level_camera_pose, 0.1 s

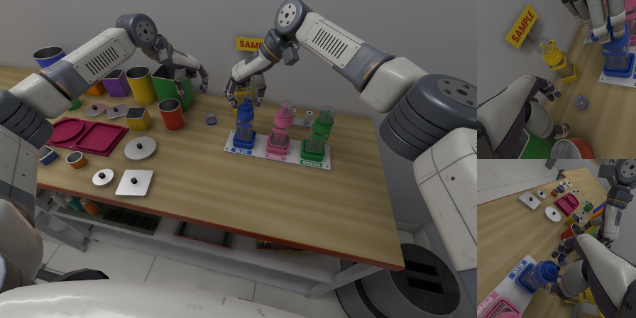R 20 375 498, 1 100 -2, -100 1 3, 49, tips 15 14 124, 24 77 125, 6 78 125, -10 42 56, -22 42 51. L -145 404 596, 0 100 0, -80 0 -59, 54, tips 15 -12 124, 24 -81 126, 6 -82 125, -10 -40 66, -22 -39 59. Base. Camera 539, 0 79 62, 100 0 0
R505594375501600498400501503049t500500500i500500500m500500500r500500500l500500500 L464601399500600500420500441054t500500500i500500500m500500500r500500500l500500500 B500500500

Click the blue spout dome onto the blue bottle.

R509584373501600498400501508058t500497500i500506500m500505500r500498506l501498504 L471610400500600501420500441054i500499500r500500499
